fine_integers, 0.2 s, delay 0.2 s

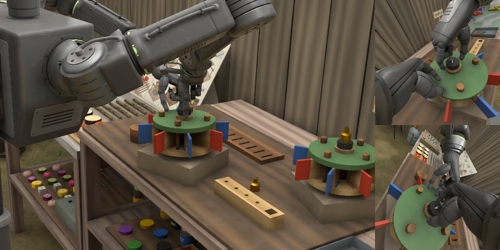R 461 -40 173, -1 -1 -100, 56 83 -1, 28, tips 12 11 104, 12 67 105, 5 36 61, -8 33 54, -18 33 47. L 475 21 157, -28 -32 -91, -75 67 0, 9, tips 13 -24 104, 13 -55 105, 5 -37 63, -8 -34 56, -18 -33 50. Base. Camera -557 -1137 705, 64 68 -36, 74 -68 3
46097,-3962,17317,-9212,-30004,196,2801,1234,1117,10438,1190,6717,10517,541,3639,6108,-842,3338,5374,-1826,3331,4726,47536,2075,15731,11154,-24977,2505,911,1311,-2412,10433,1277,-5476,10543,517,-3691,6263,-808,-3370,5571,-1807,-3293,5045,0,0,0

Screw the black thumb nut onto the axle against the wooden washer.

46312,-3992,17290,1840,-31362,141,2755,1234,1204,10439,1290,6718,10517,541,3627,6236,-845,3398,5515,-1737,3270,4923,47523,2009,15558,11149,-24968,2462,1031,1211,-2412,10433,1223,-5647,10540,509,-3684,6216,-822,-3410,5585,-1790,-3249,5034,-1,-6,-3
